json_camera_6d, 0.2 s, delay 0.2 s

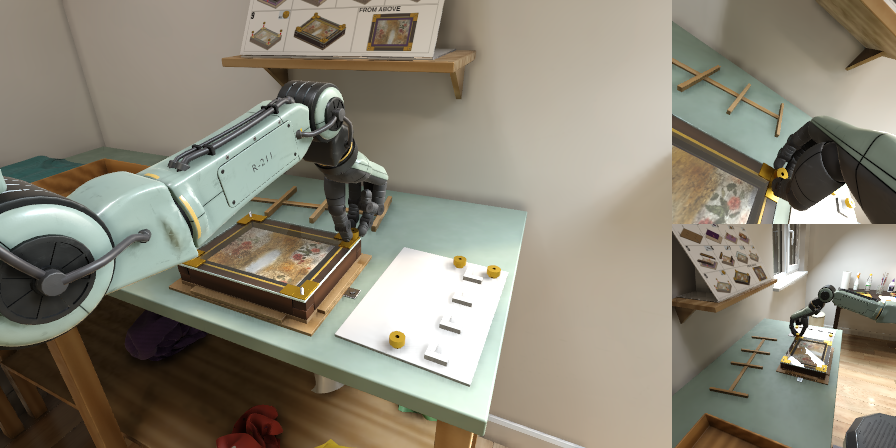R 28 8 718, 3 89 46, 55 -40 73, 10, tips 20 42 148, 31 71 149, 8 71 149, -13 52 67. Base. Camera 411, -3 -89 -46
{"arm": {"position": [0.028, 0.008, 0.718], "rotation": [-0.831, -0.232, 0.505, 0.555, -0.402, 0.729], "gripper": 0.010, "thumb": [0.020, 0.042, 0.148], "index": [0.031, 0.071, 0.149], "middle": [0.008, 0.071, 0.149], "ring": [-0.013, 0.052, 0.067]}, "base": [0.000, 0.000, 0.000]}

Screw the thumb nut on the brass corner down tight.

{"arm": {"position": [0.028, 0.007, 0.718], "rotation": [-0.564, -0.362, 0.743, 0.825, -0.286, 0.487], "gripper": 0.000, "thumb": [0.020, 0.064, 0.139], "index": [0.029, 0.059, 0.145], "middle": [0.007, 0.057, 0.143], "ring": [-0.013, 0.052, 0.067]}, "base": [0.000, 0.000, 0.000]}
